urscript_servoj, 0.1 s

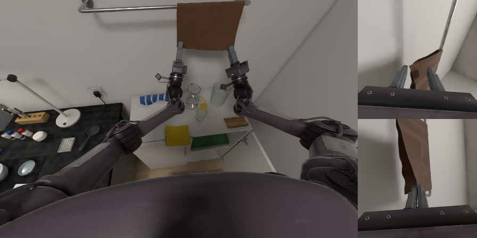R joints 46 54 -77 77 69 19 -24, 650 -305 757, 67 31 67, -71 0 71, 2. L joints 51 -10 -74 37 68 18 -51, 696 -82 757, 66 -22 72, -74 0 67, 44. Torso joints 792. Base. Camera 126 -11 1040, 53 -6 -84, -11 -99 0
servoj([0.8067, 0.9427, -1.3436, 1.3422, 1.2041, 0.3344, -0.4274]) # right
rq_move(251) # right
servoj([0.8974, -0.1727, -1.2916, 0.6456, 1.1913, 0.3189, -0.8871]) # left
rq_move(152) # left
set_torso([0.792])
set_base([0.000, 0.000, 0.0000])

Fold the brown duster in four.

servoj([0.8068, 0.9434, -1.3439, 1.3432, 1.2033, 0.3338, -0.4279]) # right
rq_move(250) # right
servoj([0.8973, -0.1729, -1.2912, 0.6450, 1.1915, 0.3198, -0.8864]) # left
set_base([0.000, 0.000, -0.0001])
